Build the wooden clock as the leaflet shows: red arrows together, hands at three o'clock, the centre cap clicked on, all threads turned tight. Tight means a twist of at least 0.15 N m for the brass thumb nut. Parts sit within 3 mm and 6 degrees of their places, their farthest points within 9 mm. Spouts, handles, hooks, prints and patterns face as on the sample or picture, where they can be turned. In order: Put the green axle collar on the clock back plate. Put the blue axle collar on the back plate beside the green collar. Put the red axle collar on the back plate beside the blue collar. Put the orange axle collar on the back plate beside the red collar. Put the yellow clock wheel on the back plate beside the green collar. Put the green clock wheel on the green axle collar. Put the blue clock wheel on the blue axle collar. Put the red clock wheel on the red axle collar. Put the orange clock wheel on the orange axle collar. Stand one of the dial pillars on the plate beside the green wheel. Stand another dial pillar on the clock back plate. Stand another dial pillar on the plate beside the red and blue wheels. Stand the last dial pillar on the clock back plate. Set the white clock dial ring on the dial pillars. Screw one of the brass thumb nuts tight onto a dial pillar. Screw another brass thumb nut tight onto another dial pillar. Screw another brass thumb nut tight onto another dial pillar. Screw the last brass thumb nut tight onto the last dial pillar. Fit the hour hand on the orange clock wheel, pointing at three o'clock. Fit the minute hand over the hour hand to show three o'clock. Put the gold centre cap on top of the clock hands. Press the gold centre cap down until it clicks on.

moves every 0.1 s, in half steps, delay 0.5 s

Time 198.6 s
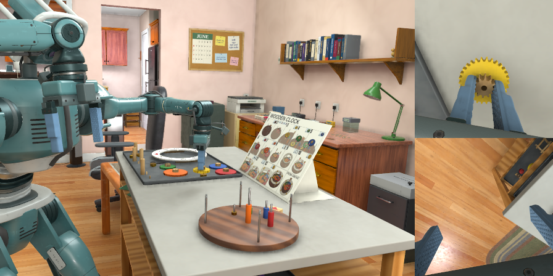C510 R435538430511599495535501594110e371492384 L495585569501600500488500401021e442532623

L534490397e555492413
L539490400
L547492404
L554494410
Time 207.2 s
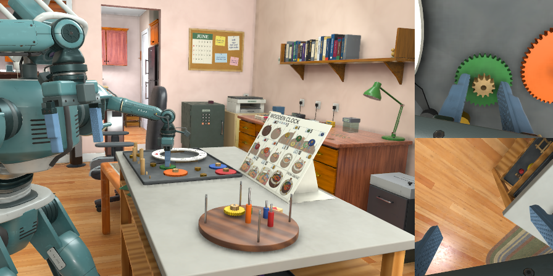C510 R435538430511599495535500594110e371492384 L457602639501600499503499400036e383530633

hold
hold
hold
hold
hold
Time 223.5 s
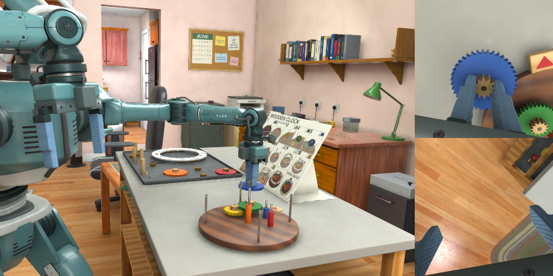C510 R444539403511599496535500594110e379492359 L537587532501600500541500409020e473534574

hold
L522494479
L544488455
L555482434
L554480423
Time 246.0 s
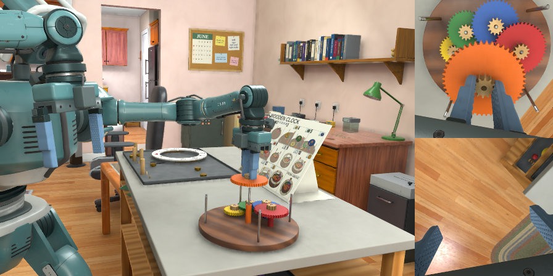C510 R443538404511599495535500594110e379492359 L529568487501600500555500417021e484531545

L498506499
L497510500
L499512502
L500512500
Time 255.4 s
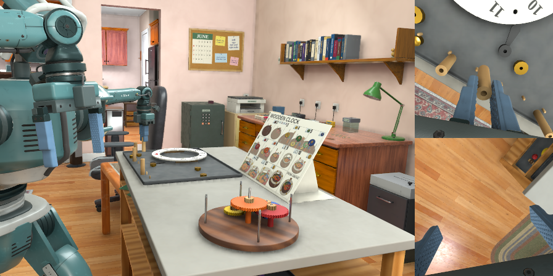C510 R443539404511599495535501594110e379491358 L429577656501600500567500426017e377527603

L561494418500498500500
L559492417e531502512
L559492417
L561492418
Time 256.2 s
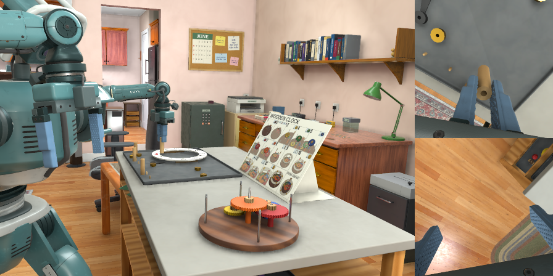C510 R443538404511599495535500594110e379492359 L455571619501600501568500426017e380524604

L561492418
L561492415
L559492417
L558492418
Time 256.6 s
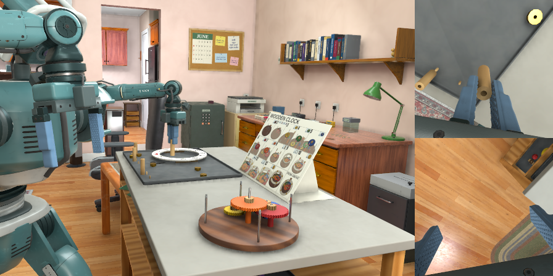C510 R443538404511599495535500594110e379492359 L467569601501600500568500427017e391523607

L559492417
L559494417
L558494418500498500500
L558492416
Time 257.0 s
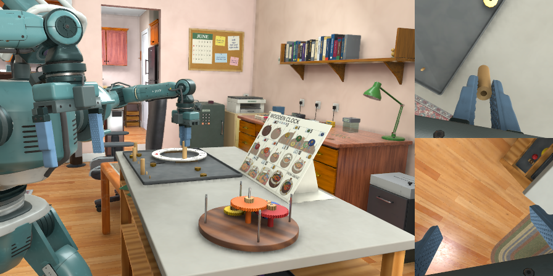C510 R443538404511599495535500594110e379492359 L480567582501600500568499427017e408524609

L559492414
L559494417
L559494417
L556496417e579508437
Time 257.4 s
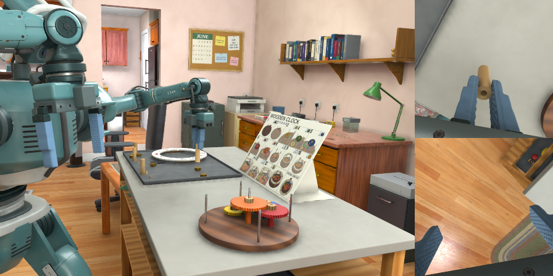C510 R443538404511599495535500594110e379492359 L493565564501600500569500427016e429527606

L556496417498498499500e571502434
L556496417e566492430
L558500418e559484430
Re502500501 L554502423e550476432
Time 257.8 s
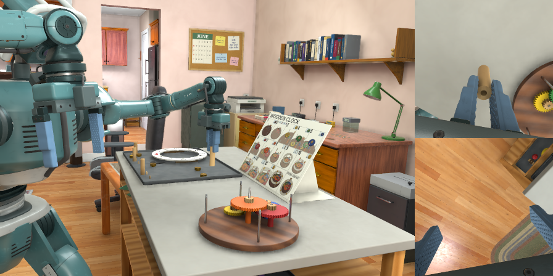C510 R443538404511599495535501594110e379492359 L506564546501600500569500428016e451533596

L541506443e534484448
L526508464e520494465
L513508484e510500485
Re499498502 Le503500497
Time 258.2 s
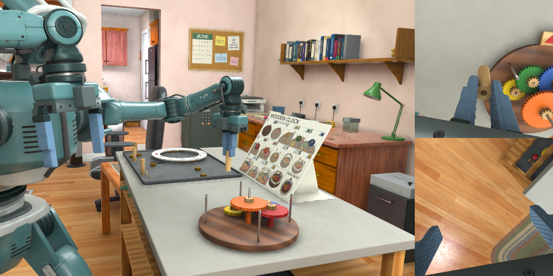C510 R443538404511599495535501594110e379492359 L519563527501600500570499428016e468533581

L498500499500500500500
hold
L500500500
L499506502
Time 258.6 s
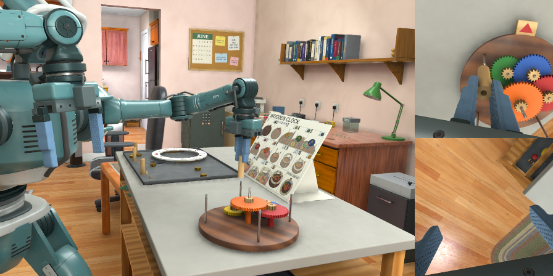C510 R443538404511599495535500594110e379492359 L526564516501600500570499428016e476530569

L499510502
L499510502
L499508502
L500506500
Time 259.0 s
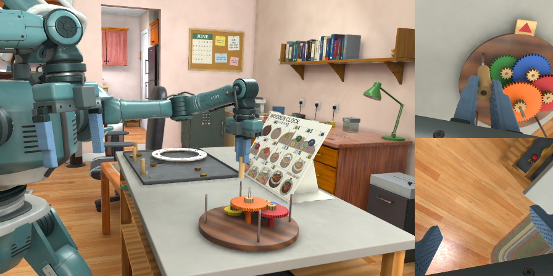C510 R443538404511599495535500594110e379491359 L527564516501600500570499428016e476530568

L500508500
L500510500
L500512500
L500510500
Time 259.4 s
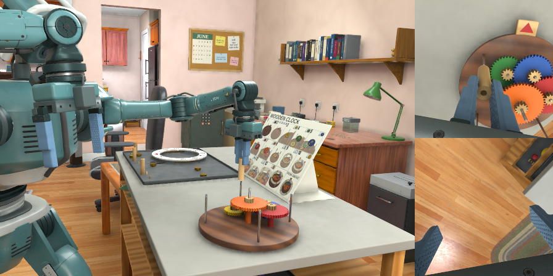C510 R443538404511599495535500594110e379491359 L526566516501600500570499428016e476531569

hold
hold
L500516500
L500534500
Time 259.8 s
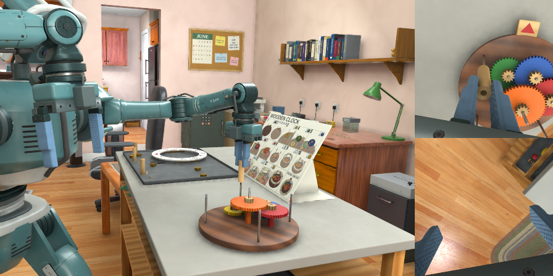C510 R443538404511599495535500594110e379491359 L526568516501600500570499428016e476531569

L500542500
L500560500502500501500
L502560501
L499540502
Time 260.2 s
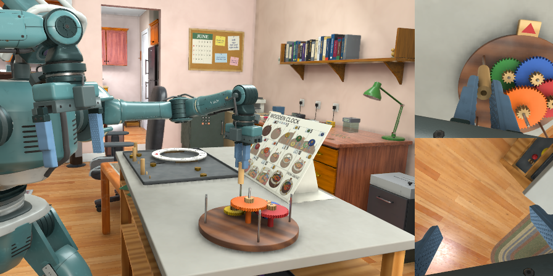C510 R443538404511599495535500594110e379491359 L526569516501600500570499428016e476532569

L500536500
L500536500
L500528500
L500518500500500500510
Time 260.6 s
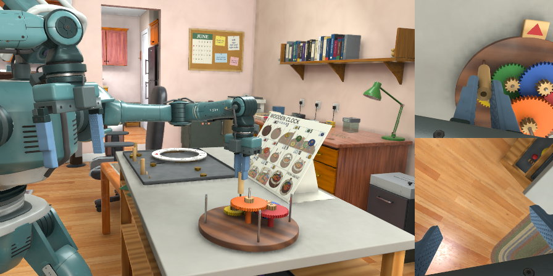C510 R443539404511599495535501594110e379492359 L526578516501600500570499428016e475535570

L500510500500500500509
hold
hold
hold
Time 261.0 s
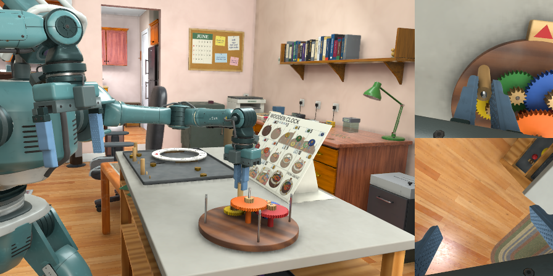C510 R443538404511599495535500594110e379491359 L526586516501600500570499428016e474538571

hold
L500466500
L497436503
L485428519
L469438542500500500504
L454460563
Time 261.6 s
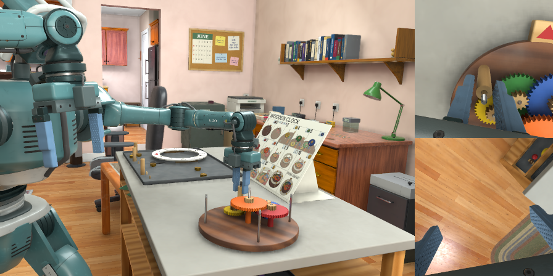C510 R443538404511599495535500594110e379491359 L526588516501600500570499428025e474539571

L443482580
L438494586
L437496588502502501500
L437498585
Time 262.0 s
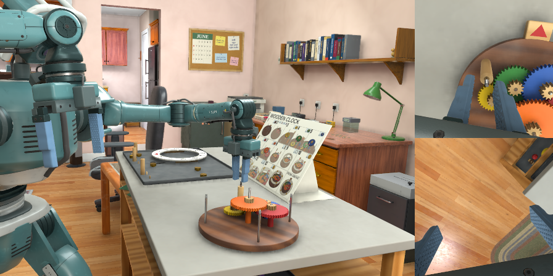C510 R443538404511599495535500594110e379491359 L525577518502600500570499428025e474535572

L437500585
L437502585
L435502587
L437502588e401488541
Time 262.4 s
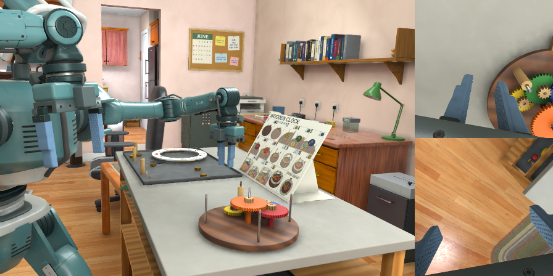C510 R443538404511599496535500594110e379491359 L513572534502600500570499428029e462533587

L438502586499502502500e401494531
L437502585e400494522
L437502585e398492515
L437504585e405492506
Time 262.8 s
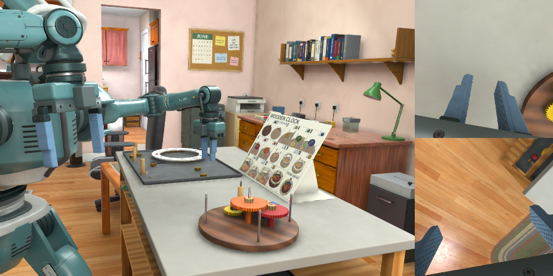C510 R443538404511599496535500594110e379491359 L499572553502600500569499428029e442531601

L435504587e406492499
L434504588502500501500e410498494
L435502587e416498489
L435504587e424498485
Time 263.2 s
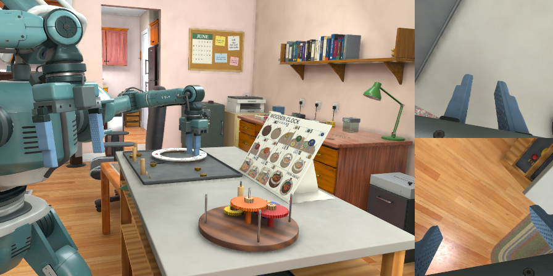C510 R443538404511599496535500594110e379492359 L487572570501600500569499427029e419528608

L437506585502502501500e431502483
L437504585e440504482
L437504585e445504482
L435506587e455498482
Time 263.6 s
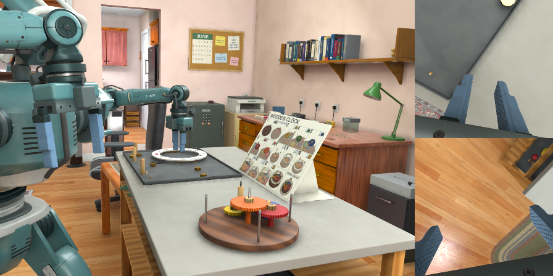C510 R443538404511599496535500594110e379492359 L471573591501600500569499427029e398527608

L437506585e466502485
L435504584
L435506584500502500500
L437506585
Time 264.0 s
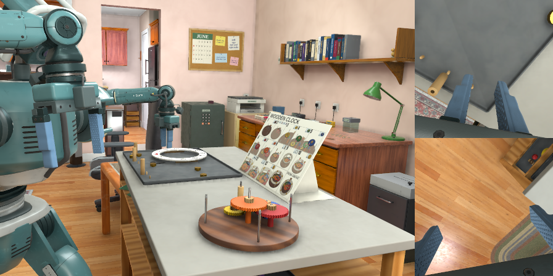C510 R443538404511599495535500594110e379492359 L457574610501600500568499427029e382528605

L437504585e493504497
L435506584e500504500
L436506582e506502505
Re501500498 L438504584e517500508
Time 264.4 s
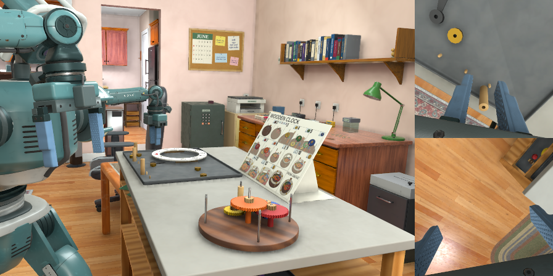C510 R443538404511599495535500594110e379491359 L443576629501600500568499427029e373528601

L442506579500502500500e522496510
L458506559e524500512
L472502541e518498507
L487502520e511500506
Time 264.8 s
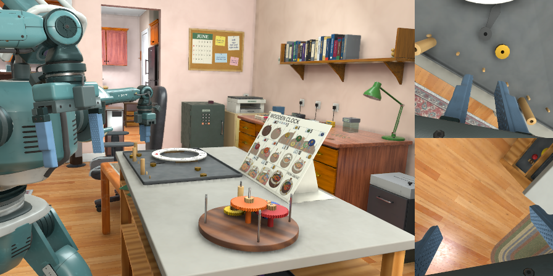C510 R443539404511599495535500594110e379492359 L429577648501600500567499426029e371528600

L496500505502500501500e502502501
hold
hold
L502524501
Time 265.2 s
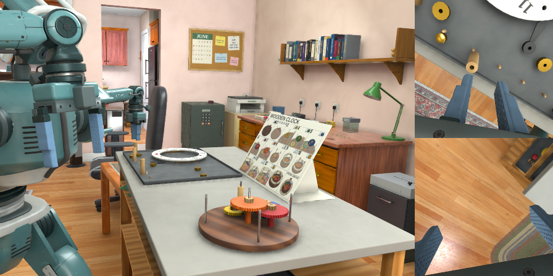C510 R443538404511599495535500594110e379492359 L417578665501600499567499426029e376528602

L502546501
L502554501
L500552500
L500540500
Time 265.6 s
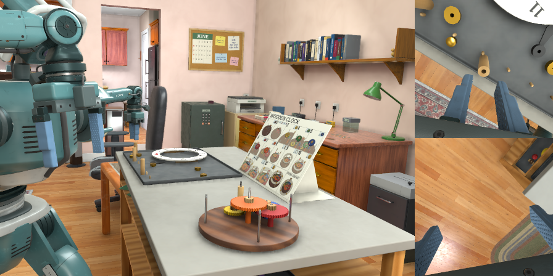C510 R443538404511599495535500594110e379492359 L415578667501600500567499425029e377528603

L500526500
L500514500
hold
hold
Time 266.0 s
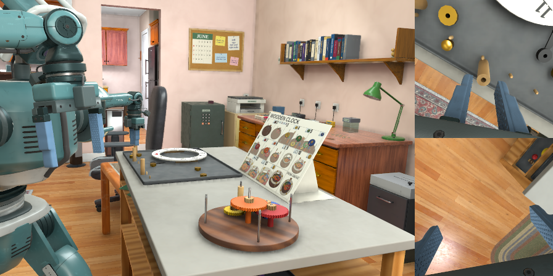C510 R443538404511599495535500594110e379492359 L416587668501600500567499426029e377532603

L500498500500500500471
hold
hold
hold
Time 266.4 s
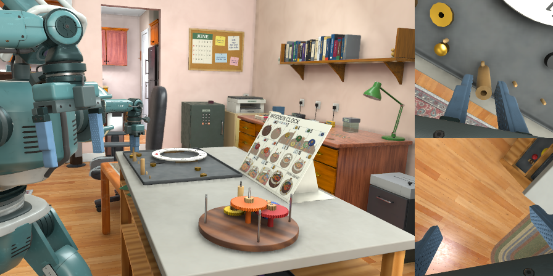C510 R443538404511599495535500594110e379492359 L416593668501600500567499426029e377535603

hold
hold
L500470500
L502438494
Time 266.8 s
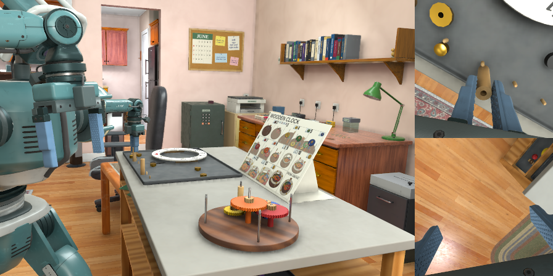C510 R443538404511599495535500594110e379492359 L416593668501600500567499426016e377534603

L516430474e487474494
L532438451e481482492
L547456432
L553472422
L556482417
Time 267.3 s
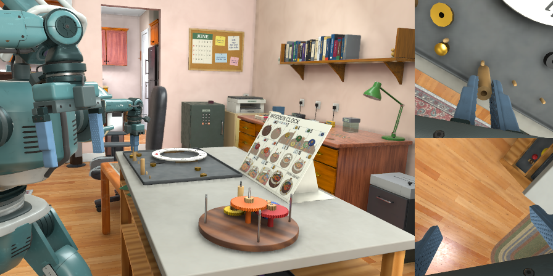C510 R443538404511599495535501594110e379492359 L416591668501600500567499425016e377533603

L556486417498498499500
L558488416e500500500
L558490416e503506503
L559492414e511504506
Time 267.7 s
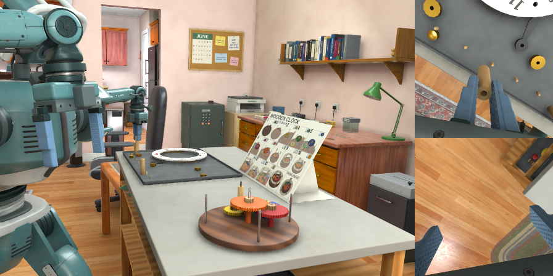C510 R443538404511599495535501594110e379492359 L422577658500600501567500426016e373528601

L559492414
L557492413
L556492414
L555494413500498500500e536498516
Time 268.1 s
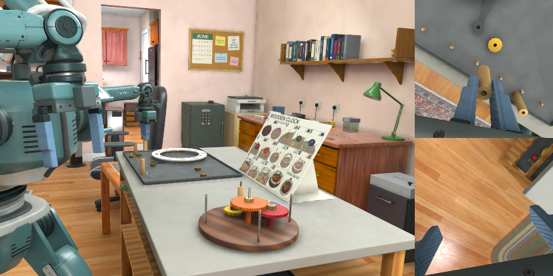C510 R443538404511599495535501594110e379492359 L434574639501600500567500426016e370527599

L553494412e545500518
L553494412e549498519
L551492411e559500519
L550492409
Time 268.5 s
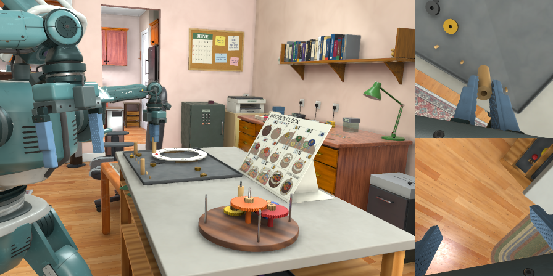C510 R443538404511599495535500594110e379492359 L446571620501600500567500426016e374526601

L548492408498498499500
L545494405
L542494406
L542494406
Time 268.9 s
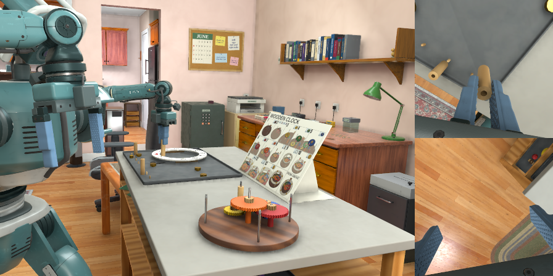C510 R443538404511599495535500594110e379492359 L458570600500600501568500427016e383525605

L542492406
L539492403
L537494404
L535494402498498499500
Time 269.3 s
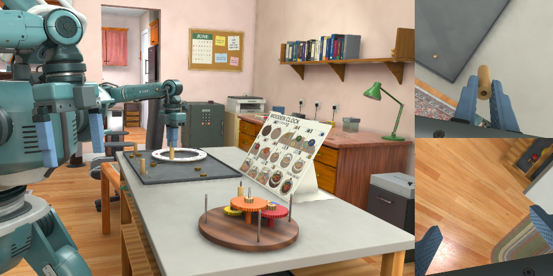C510 R443538404511599495535500594110e379492359 L468568580501600501569500427016e399525608

L535492402
L532492403
Re502500501 L532494400e604516440
L531494401
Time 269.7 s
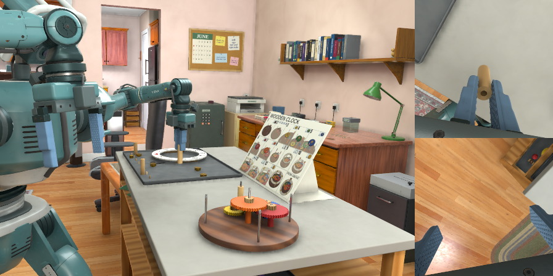C510 R443538404511599495535501594110e379492359 L477566559501600501569500427016e421526608

L531492401
L529496400499498502500e580500423
Re500500500 L527496399e567480423
L529496400e557470423
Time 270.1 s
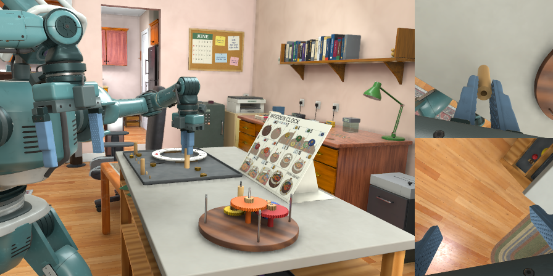C510 R443538404511599495535501594110e379492359 L484565537501600500569499428016e446531599

L529496403e551470418
L528500405e544474417
L525504412e536486421
L520508434e525494438
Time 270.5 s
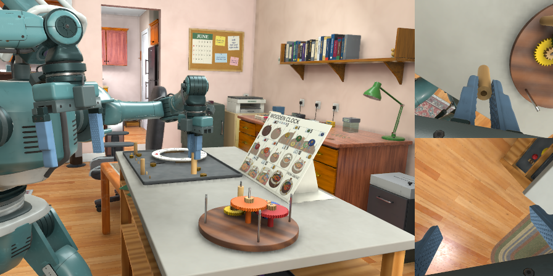C510 R443538404511599495535501594110e379492359 L490563516500600500570500428016e466533583

L514510457
L506508479
hold
hold
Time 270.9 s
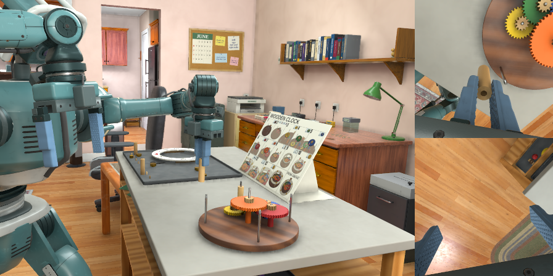C510 R443538404511599495535501594110e379492359 L497563494500600500570500428016e478526564

hold
hold
hold
L499504502
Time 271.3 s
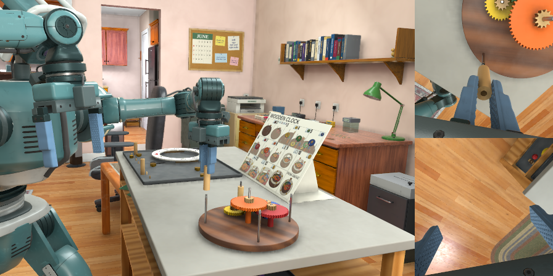C510 R443538404511599495535501594110e379492359 L500564483501600500570500429016e482526555

L500508503
L500510503
L499508502
L500506500
L500508500
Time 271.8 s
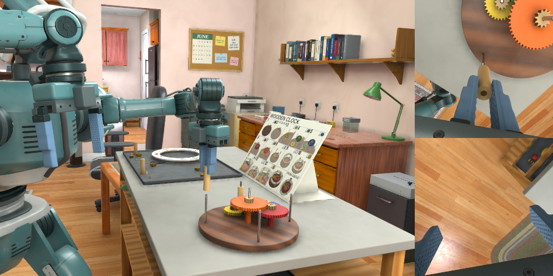C510 R443538404511599495535500594110e379492359 L500564483501600500570499428016e482526555

L500510500
L502512501
L502510501
L500504500
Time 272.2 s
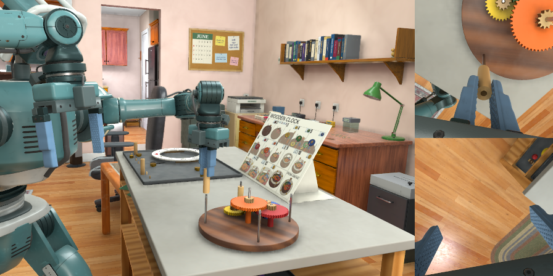C510 R443538404511599495535500594110e379492359 L500566484501600500570499428016e481527555

hold
hold
L500516500
L500534500
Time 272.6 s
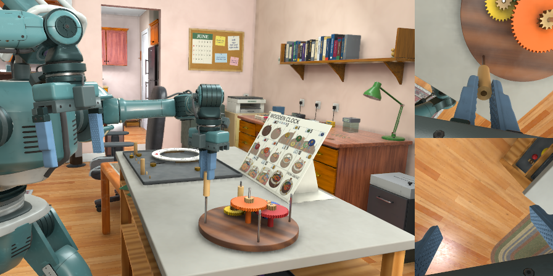C510 R443538404511599495535500594110e379492359 L500569484501600500570499428016e481528556

L500542500
L500540500
L500540500
L500540500
L500540500
